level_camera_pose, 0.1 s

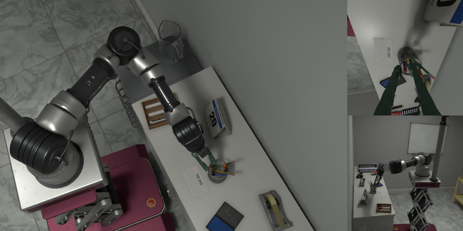R 78 1429 347, 32 93 -20, 76 -12 64, 18. Camera 1561, -4 93 36, 100 4 0
R519857337532593480576488564018

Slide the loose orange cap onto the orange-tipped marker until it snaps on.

R519853337531593480576488564018
